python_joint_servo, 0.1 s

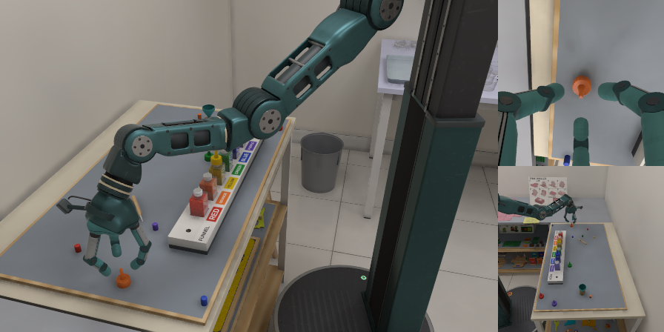R joints -31 50 49 16 -59 156, 602 347 73, 4 4 -100, -61 -79 -5, 44, tips 0 -30 153, 26 15 153, -27 15 153. Torso joints 649. Base. Camera 350 1000 706, 0 -84 -54, -100 1 -1
arm.servo_j([-0.540, 0.877, 0.855, 0.286, -1.033, 2.714])
arm.gripper.move(0.044)
arm.move_thumb(0.000, -0.030, 0.153)
arm.move_index(0.026, 0.015, 0.153)
arm.move_middle(-0.027, 0.015, 0.153)
torso.move(0.649)
base.move(0.000, 0.000, 0.000)

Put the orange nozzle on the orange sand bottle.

arm.servo_j([-0.539, 0.875, 0.845, 0.290, -1.020, 2.709])
arm.gripper.move(0.042)
arm.move_thumb(0.000, -0.029, 0.153)
arm.move_index(0.024, 0.014, 0.153)
arm.move_middle(-0.026, 0.014, 0.153)
